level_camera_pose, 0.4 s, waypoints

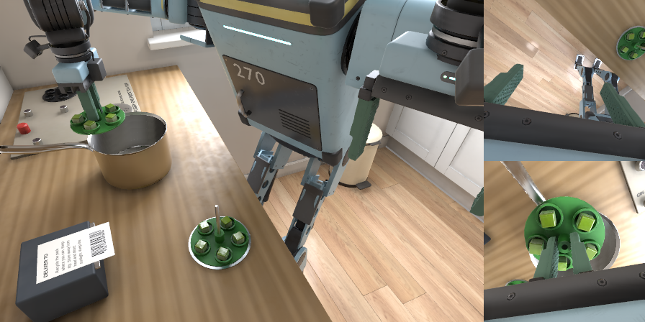R -327 335 578, -1 100 1, -7 -1 100, 18. L 172 202 226, 0 100 0, -74 0 67, 110. Base. Camera 506, -1 64 77, 100 1 0
R418584394499600501493499600018 L543551307500600500426500567110 B500500500

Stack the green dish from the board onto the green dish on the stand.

R447585370500600500469500595014
